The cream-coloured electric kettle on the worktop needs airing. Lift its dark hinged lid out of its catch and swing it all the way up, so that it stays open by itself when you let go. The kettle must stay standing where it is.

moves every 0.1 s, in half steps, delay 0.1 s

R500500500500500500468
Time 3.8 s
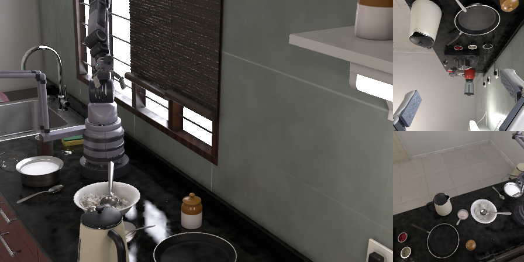C521 R432646725535567435572525564092

R500506484499496504500
R501516460495488511500
R502526437492482517500
R503530423491480521500
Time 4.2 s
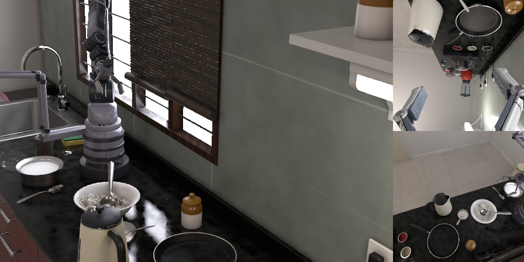C521 R433648719535567435567530568076

R502532417491478521500
R502532415489478522500
R501534413489476524500
R502534415489476524500
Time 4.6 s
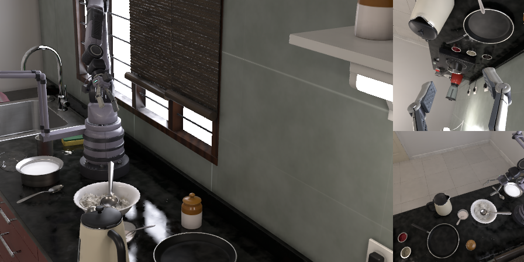C521 R433656700535568436549545575060

R502532415489478524500
R502532415489478524500
R502532415489476524500
R502532415491478521500
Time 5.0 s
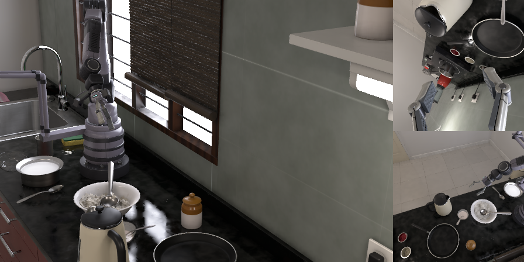C521 R434664681534569436525558577060

R502532415491478521500
R502532415489478524500
R502532415489478524500
R504534415489476522500
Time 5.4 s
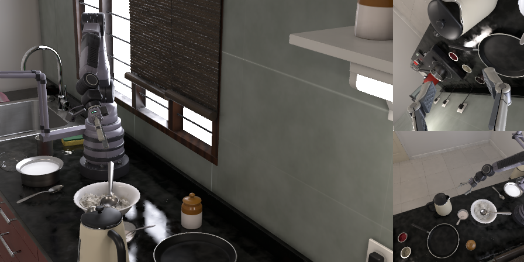C521 R434671662533570437501567574060

R504534415489476522500
R502532415489478524500
R501528425490482519500
R501522441494484515500
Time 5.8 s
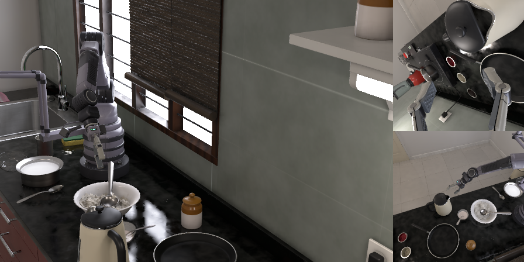C521 R435679644532571437476571567060

R500514464495490511500
R500506486
hold
hold
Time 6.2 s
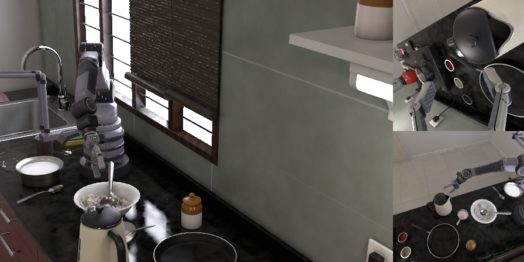C521 R435682637531571437468571563060

R500504498
R500522486500496498500
R501540472498492498500
R500550466498492498500
R502550466498494498500
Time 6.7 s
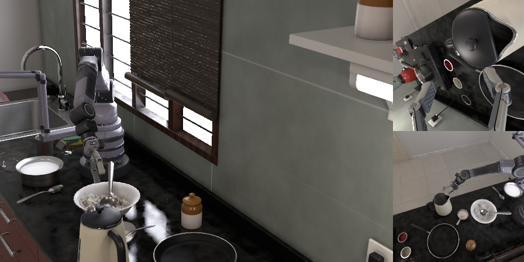C521 R436686634534570437467571562060

R502550468498494498500
R502548469498494498500
R503534473496496497500
R505520479
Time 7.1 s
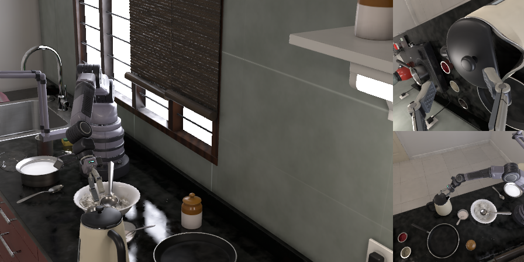C521 R436697627537569438465573559060

R506510483498500498500
R508504487
R507500491
R505498493
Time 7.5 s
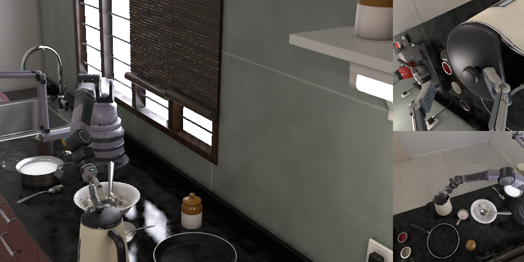C521 R437700623539567437466574557060

R503494496
R504490498
R503484496
R500484498
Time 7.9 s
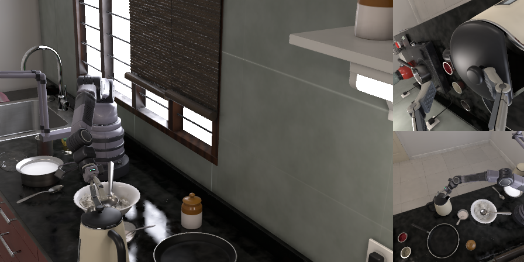C521 R438699622539567437466574558061

R497494504502500502500
R493500511504500503500
R488504518507500505500
R484508520509500505500
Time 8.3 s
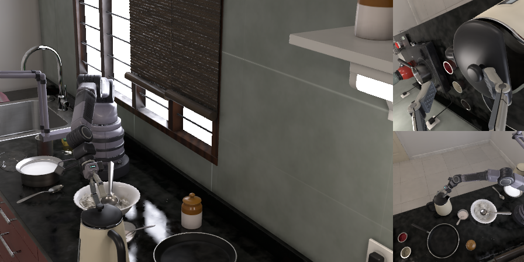C521 R438697623538568438465573559060

R486512518511500505500
R490512513509500505500
R495506509
R498502502
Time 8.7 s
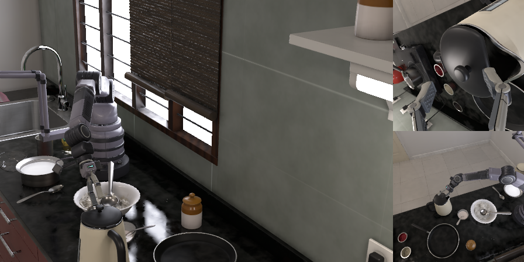C521 R435700626535574442462568563060

hold
hold
R500512502504502503500
R500524502507504505500
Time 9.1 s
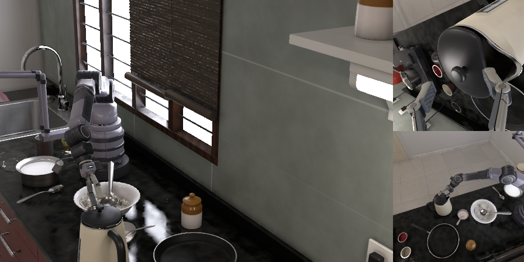C521 R434700627535574443462567563060

R502524500
R502518498502502502500
R503512496
R505510495
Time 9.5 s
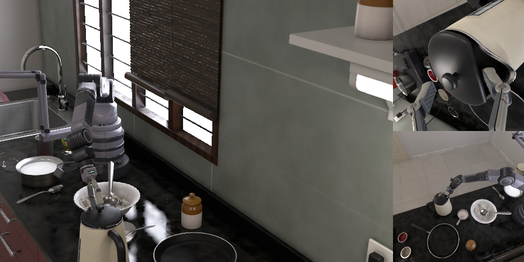C521 R435704627532577444461564566060

R505508493498500498500
R503504494496500497500
R502494498493498495500
R500484500489500493500
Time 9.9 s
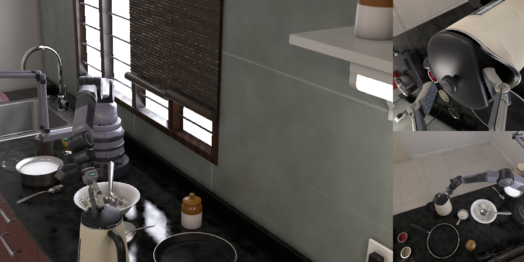C521 R436705626532576444462565566060

R500474502487500492500
R500466502485500492500
R500460498483500492500
R501456496485500492500
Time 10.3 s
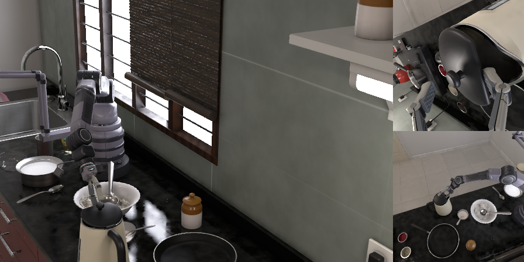C521 R436700626537568437466573559060

R507454489487500492500
R512450482487500494500
R517454476489500493500
R521460471491500495500
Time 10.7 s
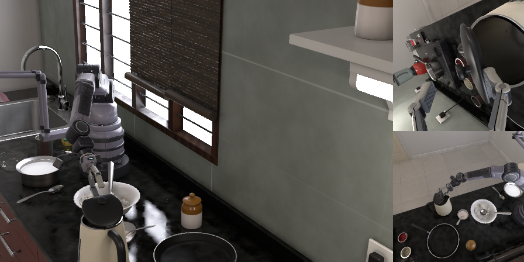C521 R437690623541559430471581551060

R520466469494500497500
R522472467496500497500
R522482469496500497500
R519488471494500497500
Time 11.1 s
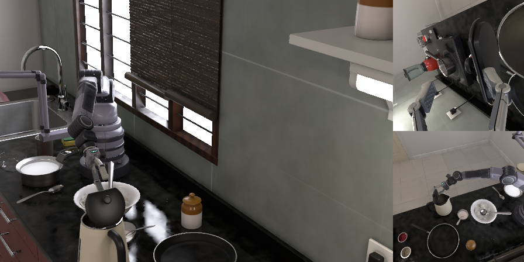C521 R442682617542554427473584547060

R515494478491500495500
R512496484489500493500
R507494491491500495500
R502492498
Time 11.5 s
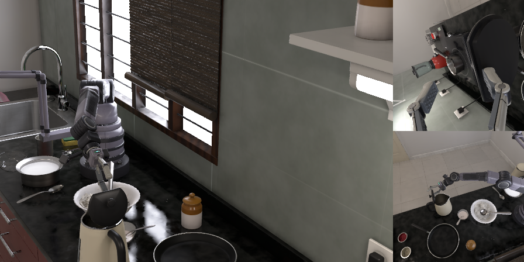C521 R445680612544547424476588541059

hold
hold
hold
R493486511509500505500
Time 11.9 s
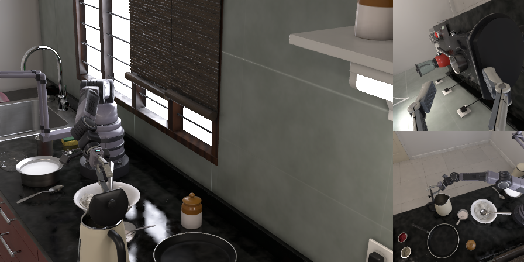C521 R445679612545546423477589540060

R483474526517500510532
R471470546520502512500
R468470564519504510500
R467468573517506510500
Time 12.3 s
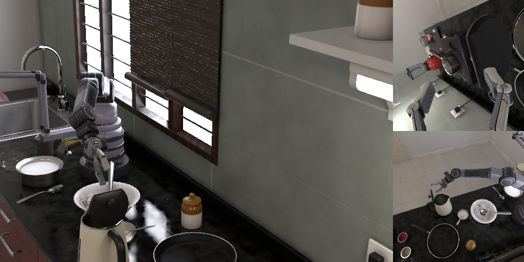C521 R442674617541556428472583548065

R469470572515508510500
R475478562515506508500
R482484547513504506500
R489490526508504503500
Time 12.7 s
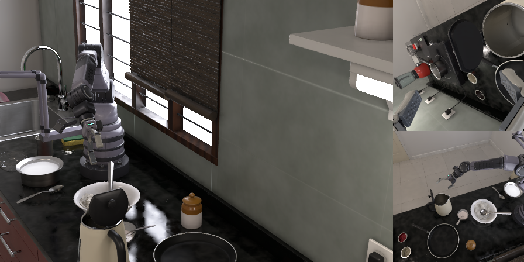C521 R435668632534567434469575559092

R497496508
hold
hold
hold
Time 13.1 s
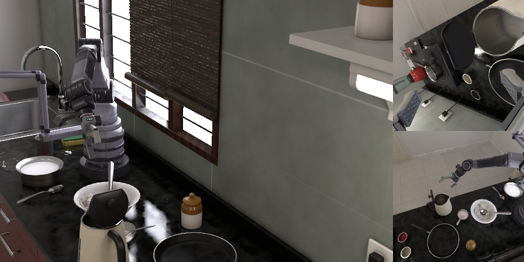C521 R433667636532570435470572563092

hold
hold
hold
hold
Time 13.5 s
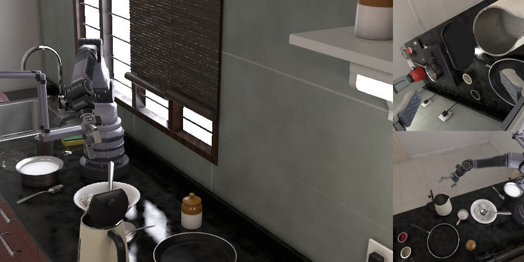C521 R434667636532570435470572563092

hold
hold
hold
hold
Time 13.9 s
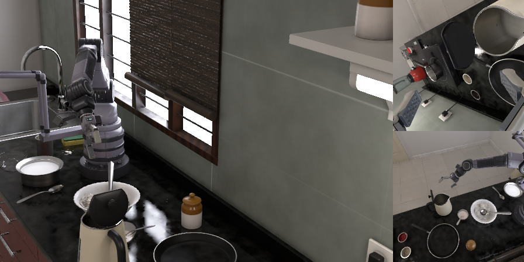C521 R434667636532570435470572563092

done
